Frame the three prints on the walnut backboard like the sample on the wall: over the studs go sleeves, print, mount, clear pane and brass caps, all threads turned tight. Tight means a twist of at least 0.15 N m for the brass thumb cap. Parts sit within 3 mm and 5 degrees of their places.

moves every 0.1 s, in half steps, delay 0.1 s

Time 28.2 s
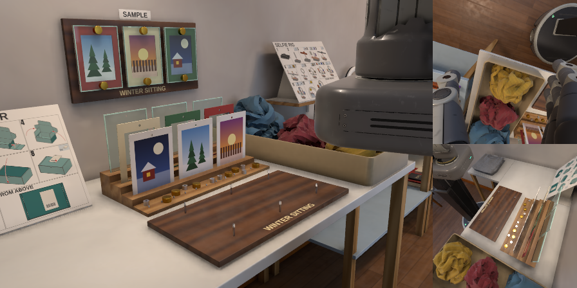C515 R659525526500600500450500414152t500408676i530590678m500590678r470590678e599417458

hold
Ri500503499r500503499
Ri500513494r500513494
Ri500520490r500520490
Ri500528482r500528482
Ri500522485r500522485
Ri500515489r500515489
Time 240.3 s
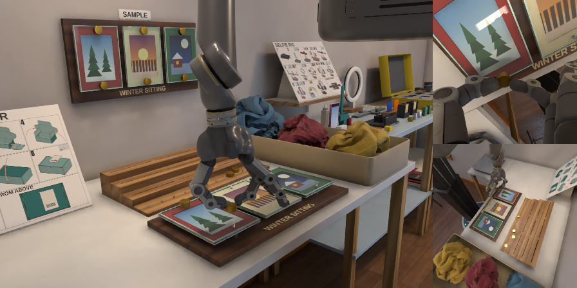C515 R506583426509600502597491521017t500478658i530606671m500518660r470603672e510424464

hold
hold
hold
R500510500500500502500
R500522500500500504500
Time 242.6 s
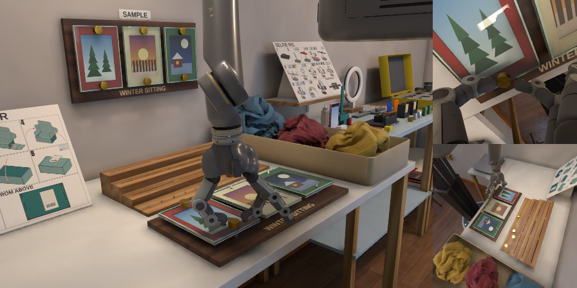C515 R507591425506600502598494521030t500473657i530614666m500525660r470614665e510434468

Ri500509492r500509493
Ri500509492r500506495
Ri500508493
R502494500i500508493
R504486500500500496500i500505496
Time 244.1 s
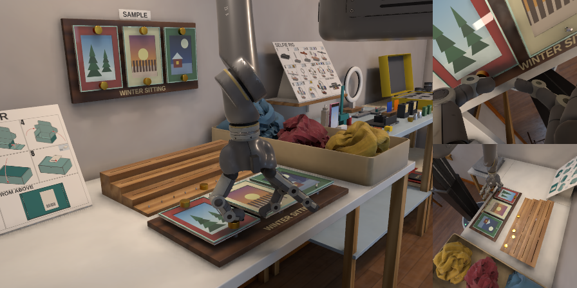C515 R516590425508600502598492520029t500474656i530624657m500526660r470625657e514435472

R463506491t500498503
R466506524
R485504541t500495504
R515506541t500495504
R534506523t500495504
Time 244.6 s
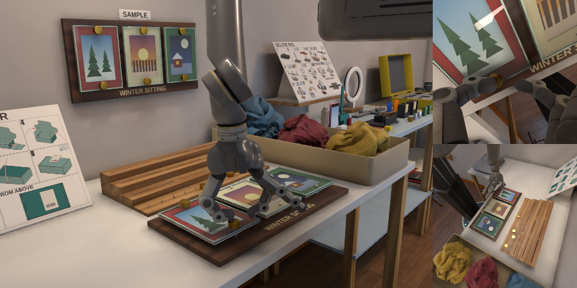C515 R512590429508600502597492521029t500474657i530624657m500526660r470625657e513432470

R541506493t500495504e522522526
R526508470500502498500e503530510
R499508458e477526486
R474508468
R458508493
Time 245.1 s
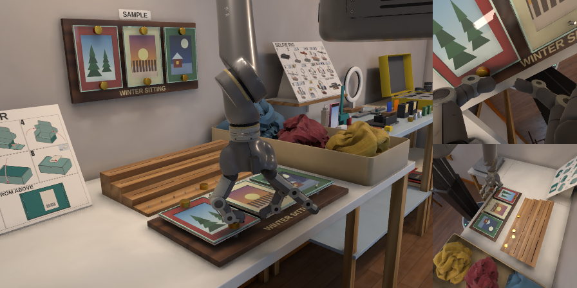C515 R515590424507600501598492520029t500474657i530624657m500526660r470625657e514435471

R464508519t500494504
R487506543
R515508541
R537508521t500495504
R540508495t500496504
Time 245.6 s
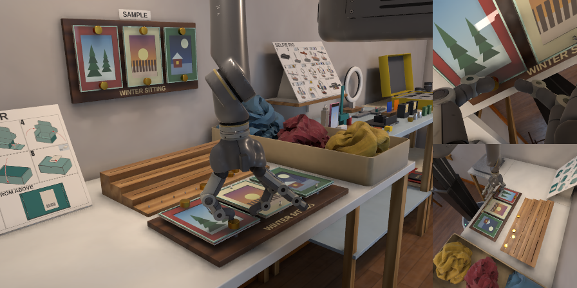C515 R513590430507600501598493520033t500470658i530624657m500526660r470625657e516432472

R528510468
R501510456t500498503e475526488
R473510464e462514473
R461508491t500497504e466500469
R466508522
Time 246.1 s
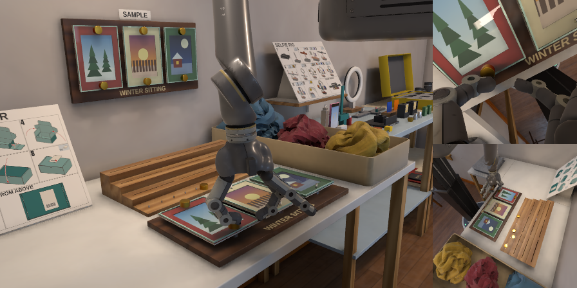C515 R512590424508600501598492520029t500474658i530624657m500526660r470625657e513435470

R485508539t500495504
R515508541
R534508523t500495504
R542510495t500496503
R528510470
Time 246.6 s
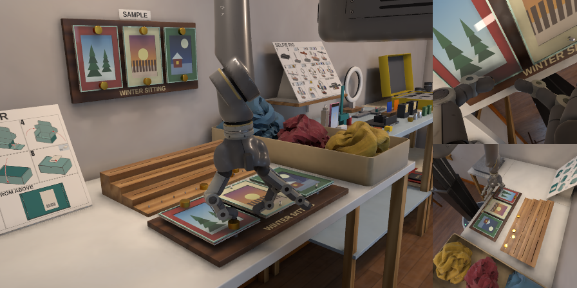C515 R516590430507600501598493520032t500470659i530624657m500526660r470625657e517433474

R499510456
R474510466t500498503e462514473
R458508493e468502472
R466508520
R487508541t500494504
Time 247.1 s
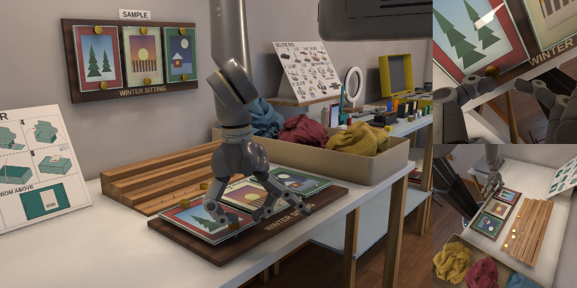C515 R511590425508600501598492520029t500474658i530624657m500526660r470625657e512434470

R513508541
R536508523t500494503
R538508495
R526510468
R501510456t500498502
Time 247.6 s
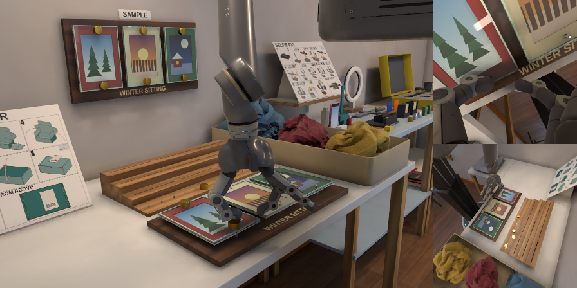C515 R517590428507600501598493520032t500470658i530624657m500526660r470625657e517435474

R473508464t500498503e462512473
R461508491e468498474
R466508522t500497503e483490483
R485508539e502490498
R515508541e517494513
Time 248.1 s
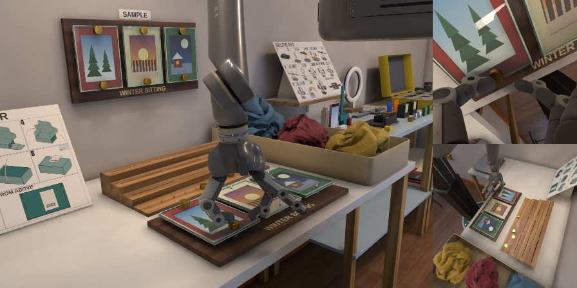C515 R510590427508600501598492520030t500473658i530624657m500526660r470625657e513433471

R536508523e521506520
R543508493t500497503e515524517
R528508468t500499503e496528504
R503510454t500500503e473526486
R476510466t500500503e462514473
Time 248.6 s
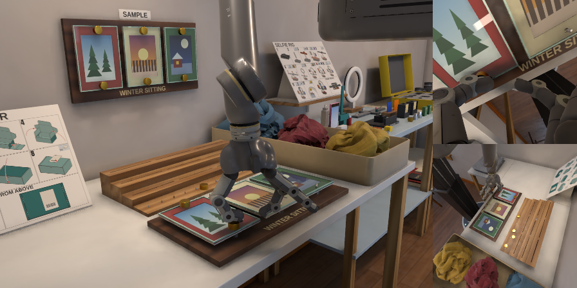C515 R516590426507600502598493520031t500472658i530624657m500526660r470625657e516436474

R461508489t500498503e464498469
R465508515t500496503
R485508539t500494503
R509502539
R527496516t500494503
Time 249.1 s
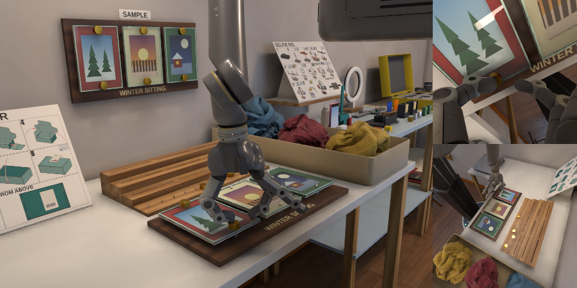C515 R511590429508600501598492520030t500473658i530624657m500526660r470625657e515433472

R511494491500500500500t500495502
R468496476500500502500t500498501
R452502476500500502500t500501499e475502482
R473510488t500503498e488512495
R496516500e496518502
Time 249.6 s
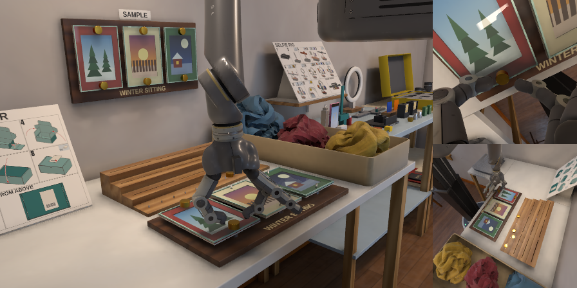C515 R507590425507600501598493520033t500470659i530624657m500526660r470625657e512434470

R502516502500500502500e500520504
R498512500
R498506500
hold
R502500500
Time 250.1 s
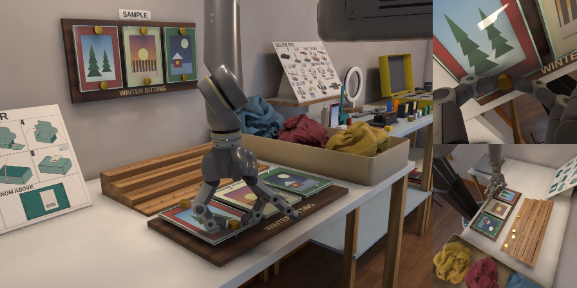C515 R507593425506600501598494520031t500471658i530624657m500526660r470625657e512437471

hold
Rt500504500m500495500
hold
Rt500504500m500495500
Rt500504500m500495500
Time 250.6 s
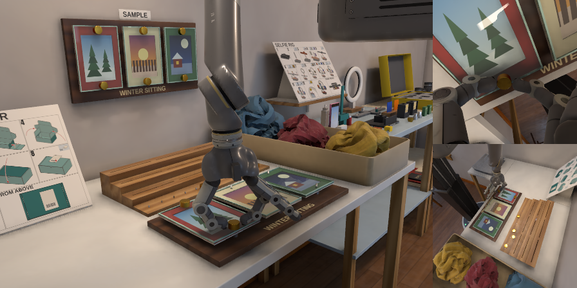C515 R507593425506600501598494520024t500475658i530624657m500521660r470625657e512437471

Rm500495500
Rt500499499m500499499
Rt500504497i500498502m500491495r500498502
Rt500510494i500494505m500483490r500495505
Rt500514492i500493506m500477486r500492507
Ri500492506m500479488r500492507
R498500500500506500500t500515493i500492506m500477488r500492506
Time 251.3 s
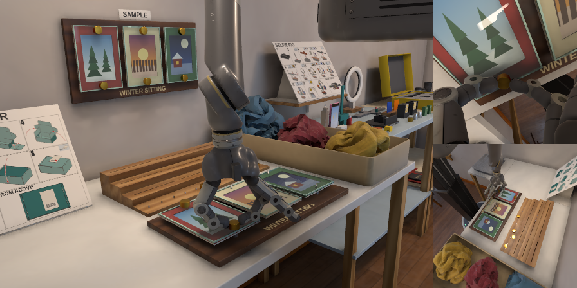C515 R507593425506600501598494520018t500477657i530619662m500518659r470619662e512437471

R498502500500514500500i500492506r500492506
R500502500500536500500i500492505r500493505
R500502500500566500500i500492505r500493505
R500502498500584500500t500514492i500492505m500477487r500496503e541526537
R500502498500590500500i500492505
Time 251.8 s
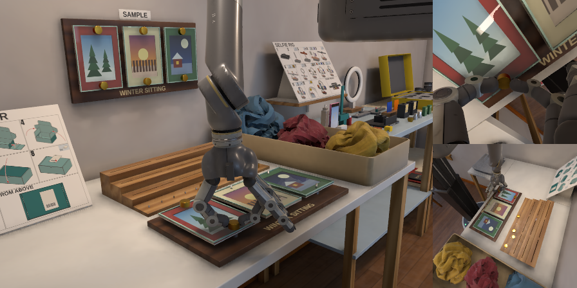C515 R507593425506600499598494483017t500478658i530607670m500518659r470608670e518440476

R500502498500590500500e547528538
R498502498500590500500
R498502500500590500500e552534534
R498504500500590500500
R500504500500570500500
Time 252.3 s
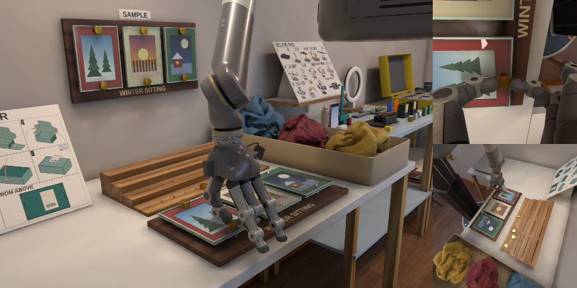C515 R507593425503600495552494415017t500478658i530600674m500518659r470607671e531447486

R500504500500534500500
R500506500t500512494i500499500m500479489r500501499
Rt500510495i500500499m500483491r500502499
Rt500507497i500501499m500486494r500504497
R500506500500506500500t500505498i500504498m500490496r500506496
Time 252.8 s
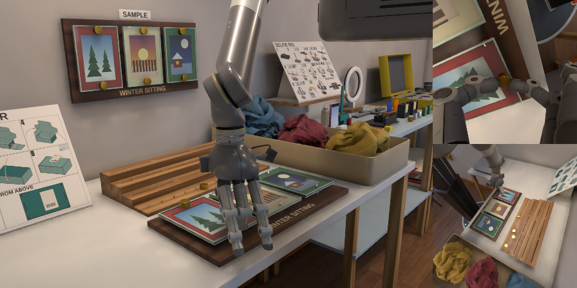C515 R507592425502600494531494405016t500478657i530599674m500518659r470607671e533448487

R500506500500516500500t500503499i500506496m500494498r500507495
R500506500498526500500t500501500i500509495m500496499e523518512
R498506500498538500500i500510494r500506496
R498506500500534500500i500509494r500506495
R498506500500516500500i500506496
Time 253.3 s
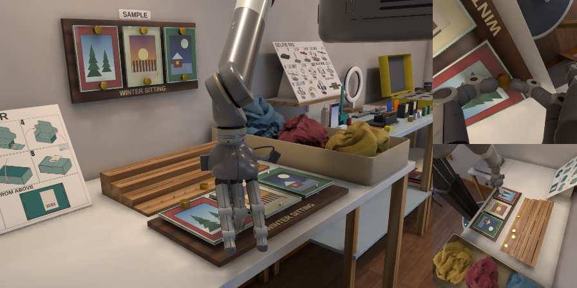C515 R506592425500600494509494401018t500477657i530610668m500518659r470615666e538451489

Ri500505497r500502498
Ri500503498r500499501
hold
Rt500501500m500498500r500499500
Rt500500501m500499500r500501499
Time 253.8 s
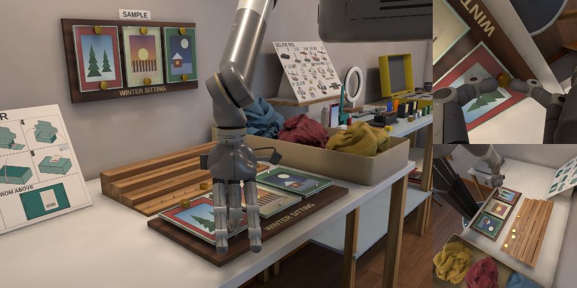C515 R506592425500600494505494400018t500477657i530615664m500518659r470617664e538452489

R502504500t500498500m500501500
R502502500t500497500m500503500
Rt500496500i500500501m500504500
hold
R500500500t500499500i500502498m500503500r500502499
Ri500505496m500502501r500504497
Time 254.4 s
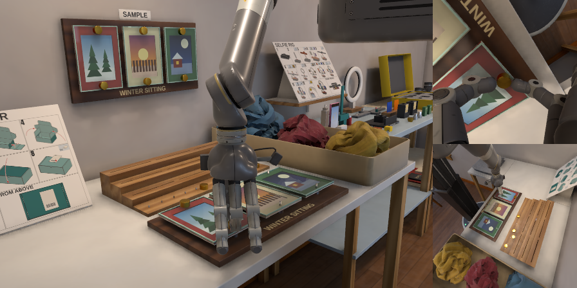C515 R506593425500600493505493400025t500473657i530616664m500522659r470619662e539452489

Rt500500501i500507494m500502501r500504496
R500496500t500499501i500506495m500503501r500503497
R500490500500496500500i500504496r500502498
R500488500502480500500r500505496
R502492500502452500500e475476488
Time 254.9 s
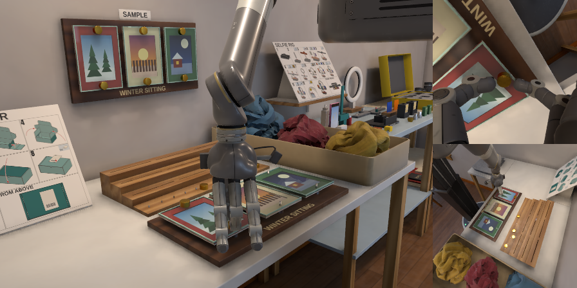C515 R506591425500600494509494401029t500473658i530623658m500525660r470620661e537449488

R500496500502430500500i500501499e463474481
R500498500502420500500r500501499
R500500500502416500500e454472473
R500500500502414500500
R502498500500414500500
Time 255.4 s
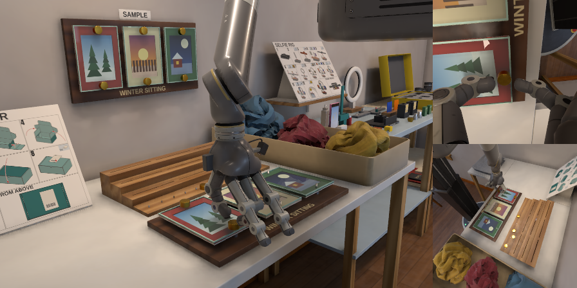C515 R507590425503600498578496437030t500472658i530624657m500525660r470625657e525441481

R500498500500412498500e456474467
R500500502500414498500
R500502500500416498500
R500504500500430498500
R500510500500458498500
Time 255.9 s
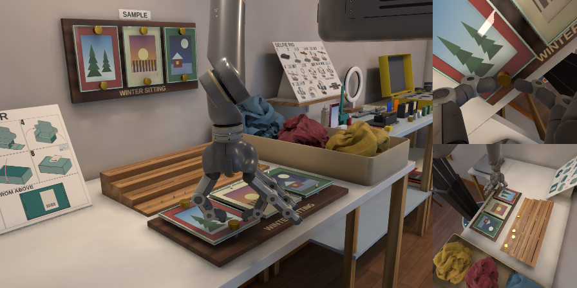C515 R507590425505600501600495506030t500472658i530624657m500525660r470625657e514435471

R500512500500480498500
R502512500
R500508500
R500504500
hold
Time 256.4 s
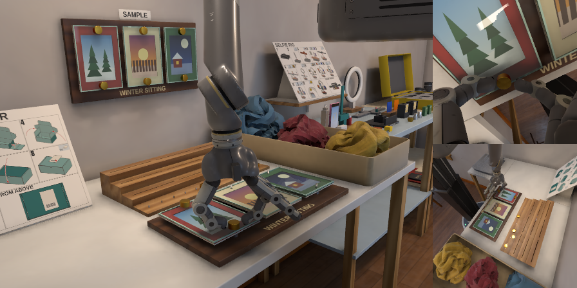C515 R507593425506600501598494520030t500472658i530624657m500525660r470625657e511437470

hold
Rt500504500m500496500
Rt500505500m500495500
Rm500495500
Rt500504500m500495500
Rt500498500m500495500
